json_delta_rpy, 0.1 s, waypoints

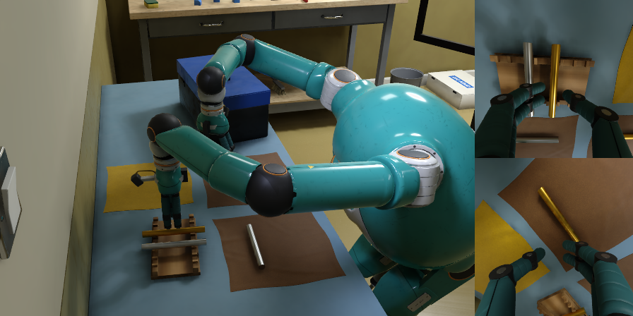R 473 -151 87, 0 0 -100, -87 50 0, 26, tips 0 -22 145, 12 21 146, -12 22 146. L 591 88 75, 0 0 -100, 1 -100 0, 27, tips 0 22 146, 12 -21 146, -12 -22 146. Base. Camera 548 1032 788, -10 -86 -51, -99 12 0

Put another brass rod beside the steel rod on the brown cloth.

{"right": {"position": {"x": 0.6, "y": -0.8, "z": -0.1}, "rotation": {"roll": 0.0, "pitch": 0.0, "yaw": 0.4}, "thumb": {"thumb_x": 0.0, "thumb_y": 0.0, "thumb_z": 0.1}, "index": {"index_x": 0.0, "index_y": 0.8, "index_z": 0.2}, "middle": {"middle_x": 0.0, "middle_y": 0.9, "middle_z": 0.2}}, "left": {"position": {"x": 0.0, "y": 0.0, "z": -2.0}, "grip": 0.22, "thumb": {"thumb_x": 0.0, "thumb_y": -0.1, "thumb_z": 0.1}, "index": {"index_x": 0.0, "index_y": 0.1, "index_z": 0.0}, "middle": {"middle_x": 0.0, "middle_y": -0.7, "middle_z": 0.4}}}
